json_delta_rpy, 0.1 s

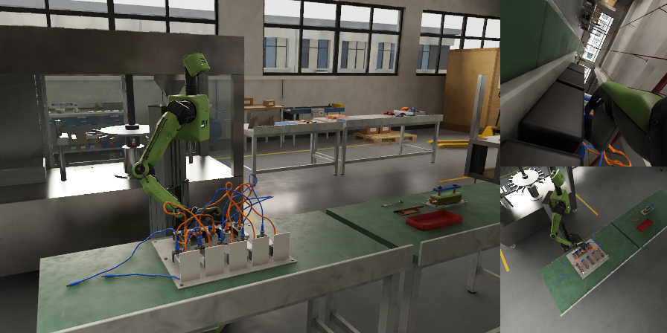R 421 -353 925, 90 -40 -19, 43 89 18, 0, tips 10 41 103, 18 59 107, 7 45 63, -10 43 55. Base. Camera 1193 -1896 1629, -37 90 -24, 92 39 1

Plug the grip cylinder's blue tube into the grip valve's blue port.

{"arm": {"position": {"x": 1.9, "y": 2.6, "z": 4.3}, "rotation": {"roll": -1.4, "pitch": 0.5, "yaw": 0.0}}}
